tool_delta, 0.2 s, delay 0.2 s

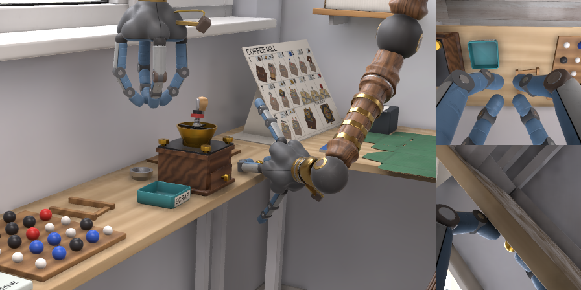R 115 450 1754, -51 13 85, -86 0 -51, 34, tips 0 -27 163, 145 0 158, 0 27 163, -146 0 158. L -119 232 1365, 0 100 -1, 32 0 -95, 25, tips 0 22 179, 22 0 179, 0 -22 179, -22 0 179. Camera 461, 1 23 97, 100 -4 0

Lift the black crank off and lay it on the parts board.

R500500500500515501501t500500500i500500500m500500500r499500500 L500500500t500500500i500500500m500500500r499500500
